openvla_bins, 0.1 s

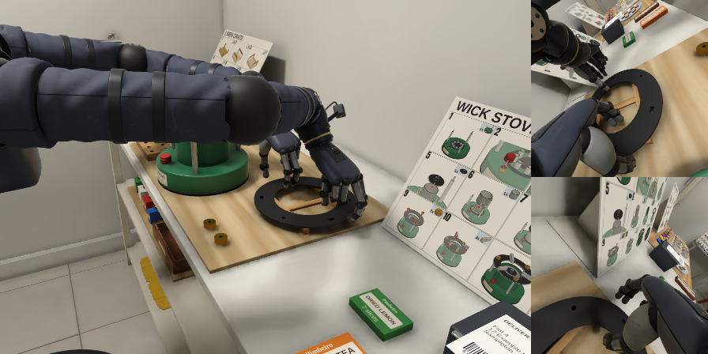R 155 62 872, -2 90 44, 70 33 -64, 58, tips 15 10 125, 24 84 126, 6 83 126, -10 40 66, -22 39 60. L 27 2 991, -1 90 43, -70 -31 64, 58, tips 15 -11 124, 24 -83 125, 6 -84 125, -10 -40 66, -21 -39 60. Base. Camera 479, 2 -90 -43

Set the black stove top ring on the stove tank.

128 131 130 128 128 128 155 128 128 128 128 128 128 128 128 128 128 128 128 128 128 128 127 132 130 129 129 130 154 128 128 128 128 128 128 128 128 128 128 128 128 128 128 128 128 128 128
